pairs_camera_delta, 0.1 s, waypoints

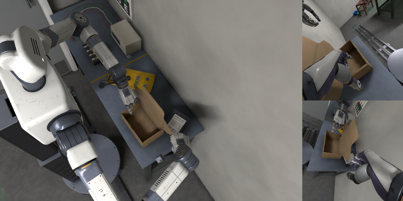R 107 214 1181, -2 43 90, -9 -90 42, 24, tips 15 27 124, 21 66 125, 5 66 125, -12 67 122, -27 69 109. L -135 27 1422, -2 43 90, -49 -79 37, 68, tips 15 11 123, 15 -100 125, 6 -43 75, -10 -40 66, -21 -39 60. Base. Camera 2230, 2 -43 -90

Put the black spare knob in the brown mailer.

R: position x=-1 y=-1 z=+0 rotation rx=+0.1 ry=-0.2 rz=-0.4 grip=+1 thumb thumb_x=+0 thumb_y=+0 thumb_z=+0 index index_x=+0 index_y=+0 index_z=+0 middle middle_x=+0 middle_y=+0 middle_z=+0 ring ring_x=+0 ring_y=+0 ring_z=+0 little little_x=+0 little_y=+0 little_z=+0 | L: position x=-20 y=-32 z=+24 rotation rx=+0.1 ry=+0.4 rz=+0.1 grip=-19 thumb thumb_x=+0 thumb_y=-16 thumb_z=+0 index index_x=+0 index_y=+10 index_z=+0 middle middle_x=+0 middle_y=-1 middle_z=+1 ring ring_x=+0 ring_y=+0 ring_z=+1 little little_x=+0 little_y=+0 little_z=+0 | base forward=+0 left=-1 turn_left=+0.0
